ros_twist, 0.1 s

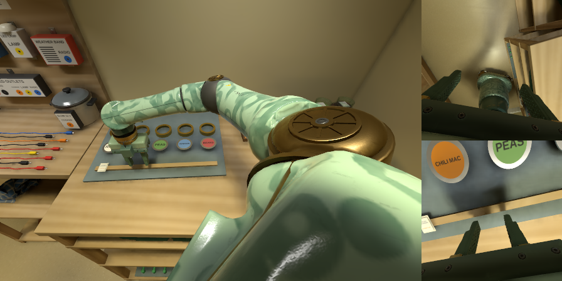R 521 -299 60, -1 -1 -100, -83 -56 1, 46. L 569 148 187, -3 0 -100, 0 -100 0, 110. Base. Head -59 45. Camera 86 -72 580, 36 -61 -70, -86 -51 0

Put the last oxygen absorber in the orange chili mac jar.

right_twist: {linear: {x: 0.000, y: 0.000, z: 0.000}, angular: {x: 0.00, y: 0.00, z: 0.00}}
right_gripper: {position: 0.046}
left_twist: {linear: {x: 0.000, y: 0.000, z: 0.000}, angular: {x: 0.00, y: 0.00, z: 0.00}}
left_gripper: {position: 0.110}
cmd_vel: {linear: {x: 0.064, y: 0.033}, angular: {z: 0.00}}
head: {pan: 0.00, tilt: 0.00}
